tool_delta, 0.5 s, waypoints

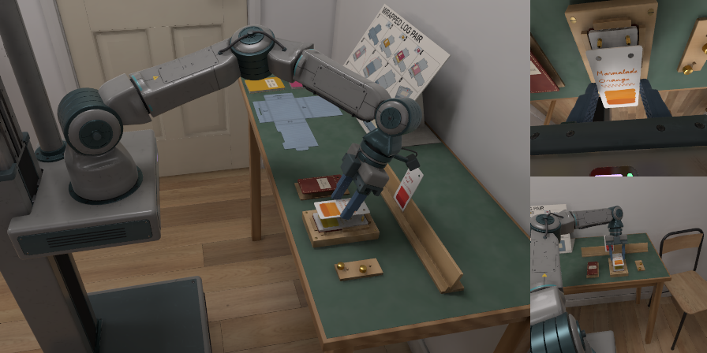R 165 642 740, -40 92 -8, 18 0 -98, 53. Base. Camera 715, 0 61 79, 100 0 0

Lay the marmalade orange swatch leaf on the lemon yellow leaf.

R508500517501501500495
